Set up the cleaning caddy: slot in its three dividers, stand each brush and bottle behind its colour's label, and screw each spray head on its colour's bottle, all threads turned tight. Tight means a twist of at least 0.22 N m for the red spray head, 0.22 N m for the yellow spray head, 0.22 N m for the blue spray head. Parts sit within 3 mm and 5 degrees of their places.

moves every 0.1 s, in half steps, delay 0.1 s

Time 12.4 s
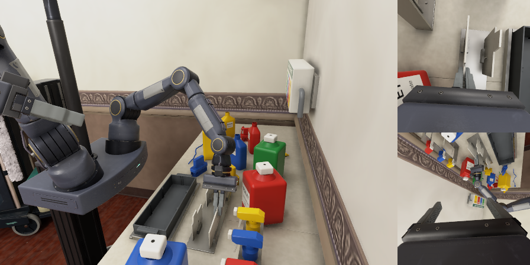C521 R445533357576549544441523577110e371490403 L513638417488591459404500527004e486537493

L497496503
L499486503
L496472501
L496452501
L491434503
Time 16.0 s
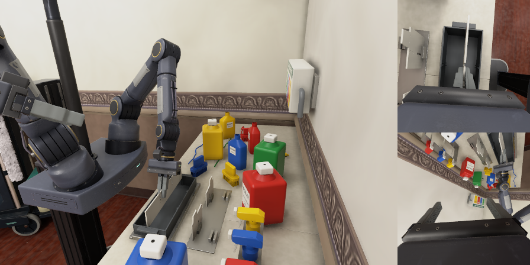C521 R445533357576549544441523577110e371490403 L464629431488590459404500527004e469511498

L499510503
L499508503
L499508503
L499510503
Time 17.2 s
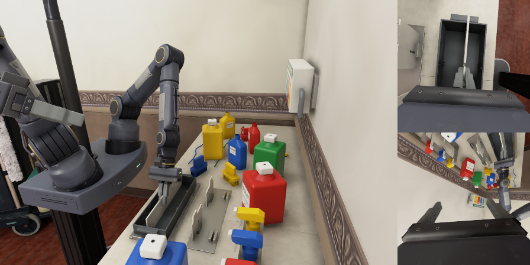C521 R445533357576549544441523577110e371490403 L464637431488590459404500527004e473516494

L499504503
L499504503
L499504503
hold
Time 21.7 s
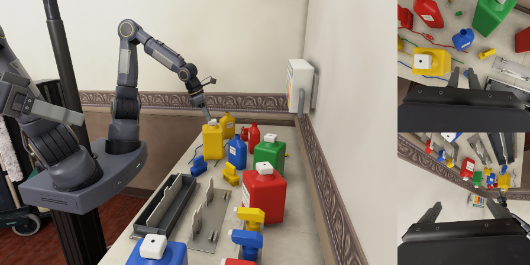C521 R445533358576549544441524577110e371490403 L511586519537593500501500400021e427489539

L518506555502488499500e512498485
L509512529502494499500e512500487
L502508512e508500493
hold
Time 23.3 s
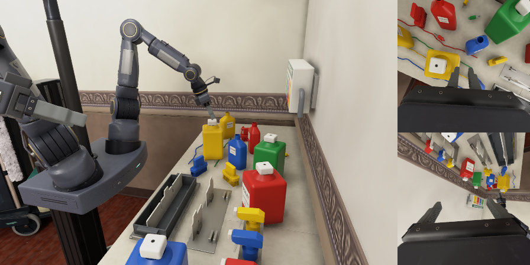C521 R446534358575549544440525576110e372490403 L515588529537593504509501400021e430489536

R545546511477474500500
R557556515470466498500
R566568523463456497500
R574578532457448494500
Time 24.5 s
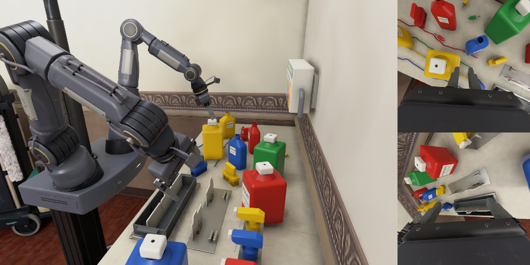C521 R495587391525584549456555429110e412500385 L515588529537593504509501400021e430489537

R559586630465396462500e595538527
R549582633469398462500e587538534
R538574633476404464500e579538541
R527566631481410465500e572536544
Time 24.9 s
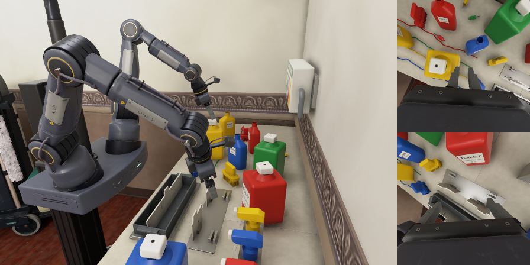C521 R507607419514590541536535413110e432508390 L515588529537593504509501400021e429489537

R517558622484418468500e559534544
R509550610487428471500e550532543
R504542597490438474500e542528538
R498534582494448479500e534524534
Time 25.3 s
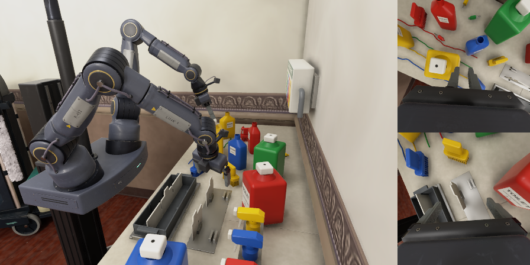C521 R511619445511592538584512448110e446516400 L515588530537593504509501400021e429489537

R496526563496460484500
R494518543498472488500
R494508524499484492500
hold
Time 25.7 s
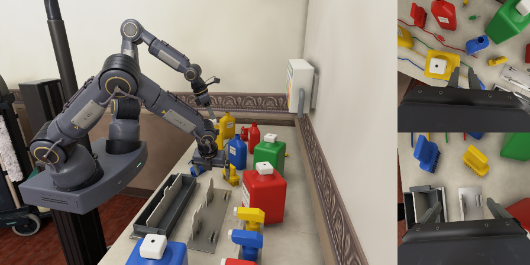C521 R511625457510592538596501473110e452520406 L515588530537593504509501400021e429489537

hold
hold
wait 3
R497498497
hold
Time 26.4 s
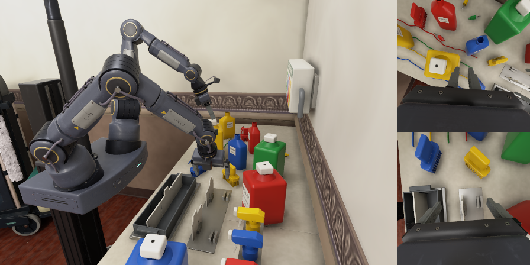C521 R510625458511592538596500474110e452520406 L515588530537593504509501400021e429489537

R497498499
hold
R498498501500500500460
R496502501500500500460
R492512501500500500460
R489522500
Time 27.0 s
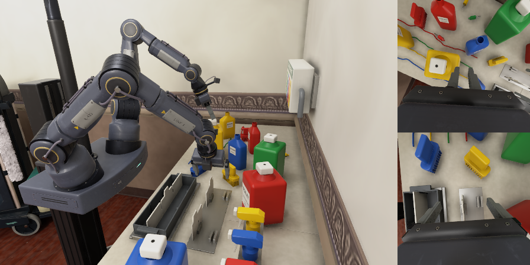C521 R510625458511592538596500474110e452520406 L515588530537593504509501400021e429489537

R494532500
R496534500500502500460
R497526499500502500460
R497516499500500500460
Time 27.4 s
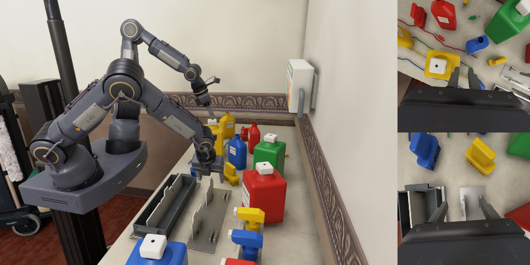C521 R509631458511592538596500473070e454523406 L515588530537593504509501400021e429489537

R497504499500500500460
R498498501502500499460
R498498501502500499473
hold
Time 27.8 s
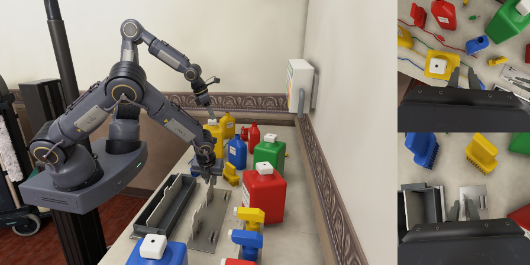C521 R509633458511592539596500473013e455525406 L515588530537593504509501400021e429489537

hold
R497492499
R497480499
R497460499500504500500
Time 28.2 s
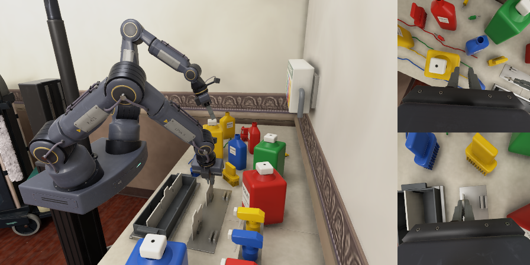C521 R509633458511591539596500473004e455524406 L515588530537593504509501400021e429489537

R496442500500512500500
R484438497500526500500
R468440495500546500500
R459452492498560501500
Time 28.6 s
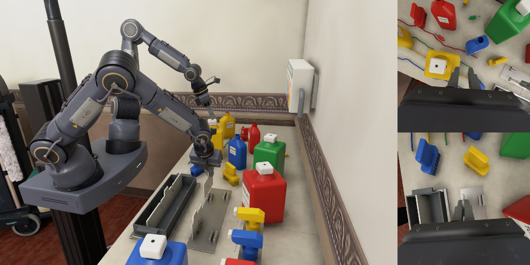C521 R508622458515591538593500463004e449516407 L515588530537593504509501400021e429489537

R456464491498570501500
R458476490500574500500
R459480487500576500500
R459482487500576500500
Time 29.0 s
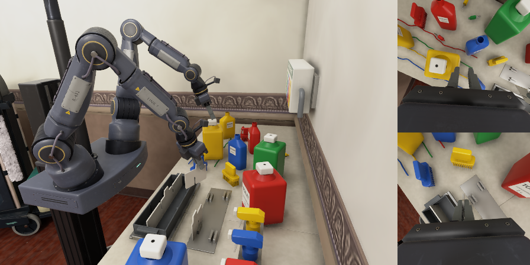C521 R499614456531592526563500423004e434501419 L515588530537593504509501400021e429489537

R457484486498576501500
R450482486498574501500e419488632
R446480488500570500500e415498623
R447486490500560500500e423506599
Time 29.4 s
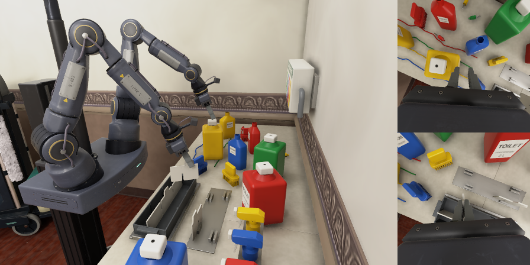C521 R490611453539592505513500401004e419495444 L515588530537593504509501400021e430489537

R452496490497544499500
R464514490498528501500
R480530492500518500500 L497498499
R490530497500510500500
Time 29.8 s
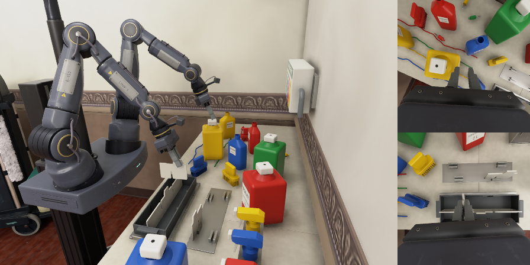C521 R480610451539592491478500403004e406497460 L515588530537593504509500400021e430489536

R496518500
R497508499
R497504499
hold
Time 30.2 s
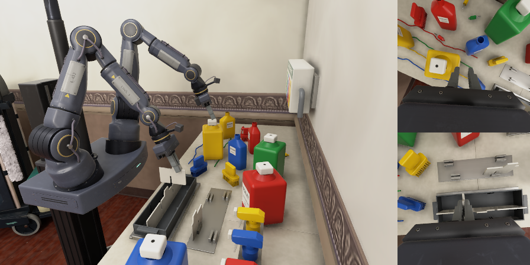C521 R479615451539592489473500404004e409499463 L515588530537593504509500400021e430489536

hold
hold
R497500499
R497506499500502500500
R497510499
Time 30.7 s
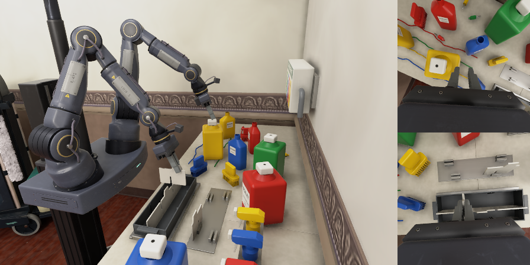C521 R479616451539592489473500404004e409499463 L515588530537593504509500400021e430489537

R497510499
R497508497502500499500
R497508497
R497510499
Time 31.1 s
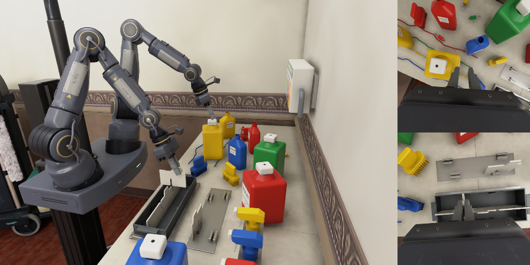C521 R479618451538592489473500404004e411500463 L515588530537593504509500400021e430489536

R497510499
R497508499
R497510499
R498510501
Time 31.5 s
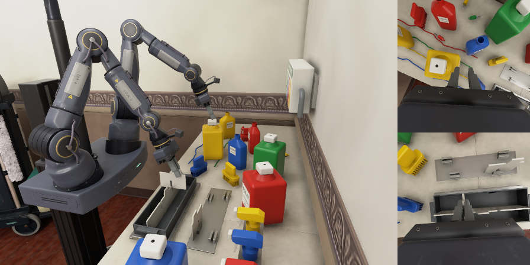C521 R479620451539592489473500404004e414501463 L515588530537593504509500400021e430489537

R497510499
R497508499
R497510499
R497510499
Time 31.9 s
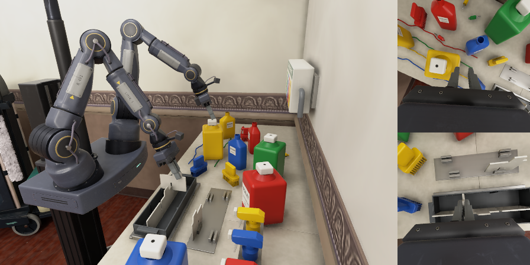C521 R479623451539592489473500404004e416502464 L515588530537593504509500400021e430489537

R496510500
R496510500
R496510500
R496510500
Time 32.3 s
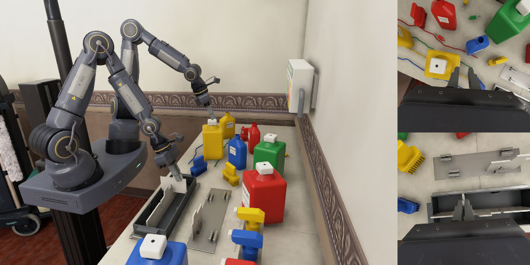C521 R479625451539591489473500404004e418503464 L515588530537593504509500400021e430489537

R496510500
R496510500
R496510500
R496510500
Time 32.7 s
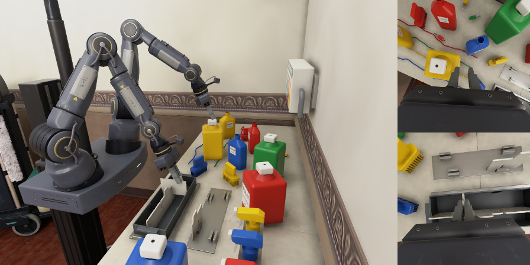C521 R479627451539591489473500404004e420505465 L515588530537593504509500400021e429489537

R496510500
R496510500
R496510500
R496510500
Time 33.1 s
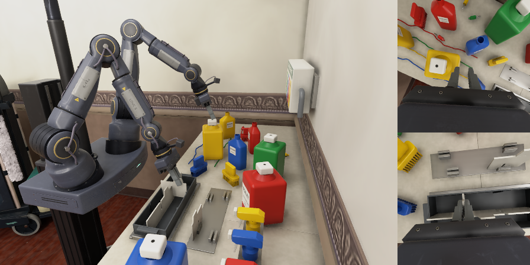C521 R479630451539591489473500404004e422506465 L515588530537593504509500400021e429489537

R496510500
R496510500
R496510500
R496508500
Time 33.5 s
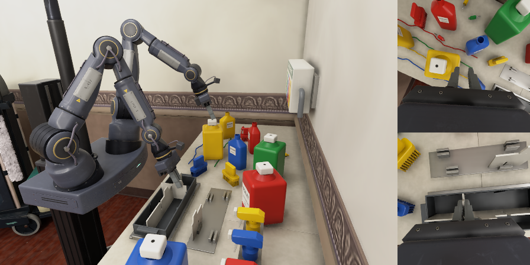C521 R479632451539591489473500404004e424507465 L515588530537593504509500400021e429489537

R496506500
R496506500
R496506500
R497498499
